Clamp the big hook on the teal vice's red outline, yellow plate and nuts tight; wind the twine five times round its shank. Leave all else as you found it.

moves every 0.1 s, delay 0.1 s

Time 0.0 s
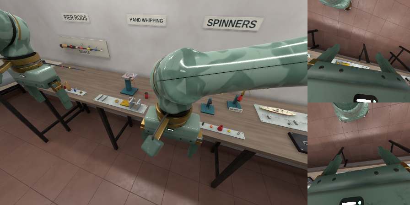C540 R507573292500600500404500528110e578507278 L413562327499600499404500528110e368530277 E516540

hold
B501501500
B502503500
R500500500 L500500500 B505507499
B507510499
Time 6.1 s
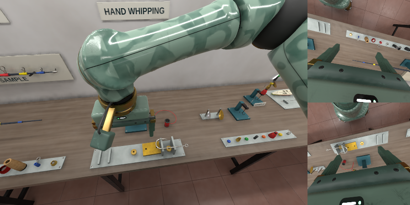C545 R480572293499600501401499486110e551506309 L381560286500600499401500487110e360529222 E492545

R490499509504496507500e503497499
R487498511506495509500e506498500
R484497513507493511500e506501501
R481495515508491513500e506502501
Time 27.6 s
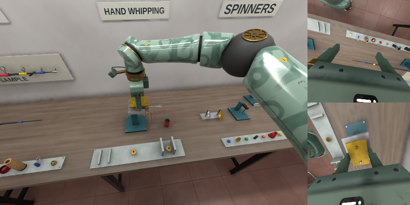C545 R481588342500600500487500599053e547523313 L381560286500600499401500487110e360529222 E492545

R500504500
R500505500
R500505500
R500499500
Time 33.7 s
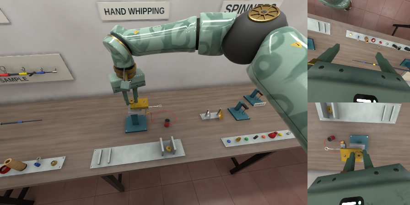C545 R476580336500600499409500459024e542514310 L381561286500600499401500487110e360529222 E492545

R500502509501496500500
R500501504500498500500
R500501501
hold
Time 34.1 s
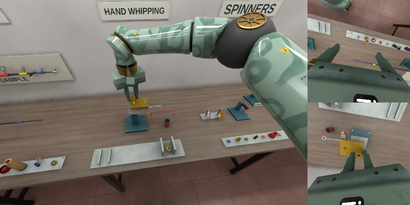C545 R475581341500600500412500452024e540516310 L381561286500600499401500487110e360529222 E492545

hold
hold
hold
R501501499
hold
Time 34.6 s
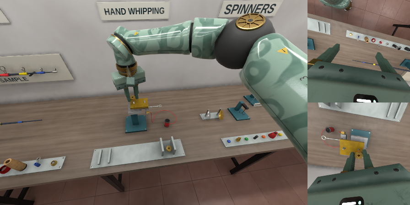C545 R475581341500600500412500452024e540516310 L381561286500600499401500487110e360529222 E492545

R501502499
R501503499
R501504499
R500505499
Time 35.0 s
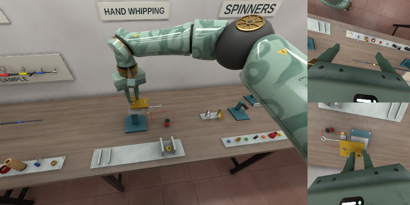C545 R476583341500600500412500452024e540517311 L381561286500600499401500487110e360529222 E492545

R500505499
R500505499
R500505500
R500505500
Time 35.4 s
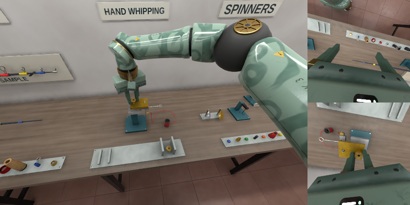C545 R476585341500600500412500452024e540518311 L381561286500600499401500487110e360529222 E492545

R500499500
hold
hold
hold
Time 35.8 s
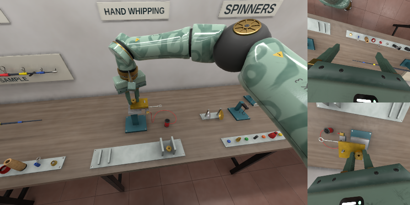C545 R476585341500600500412500452024e540518311 L381561286500600499401500487110e360529222 E492545

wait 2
R500499500500524500500
R500499500500549500500
R500499500501560500500
R500499500501561500500
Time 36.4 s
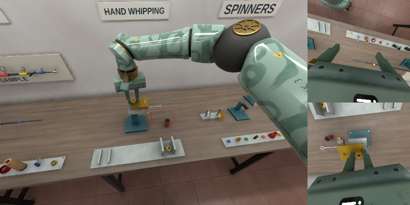C545 R476585341500600499400500496024e541518311 L381561286500600499401500487110e360529222 E492545

R500499500500561500500
R500499500500562500500
R500499500501561500500
R500499500500561500500
